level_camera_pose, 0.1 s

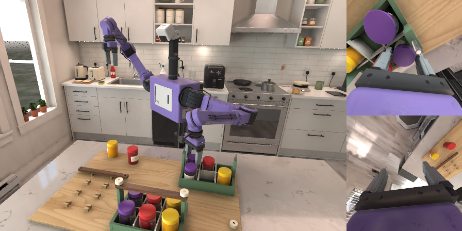R -369 162 1275, 0 100 0, 61 0 -79, 94. L 107 546 846, -1 100 1, -54 -1 84, 65. Base. Camera 1564, 1 36 93, 100 -2 0
R408540569500600500561500421094 L527637462499600501446499584065 B500500500

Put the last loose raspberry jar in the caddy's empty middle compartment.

L526628462500600501446499584065
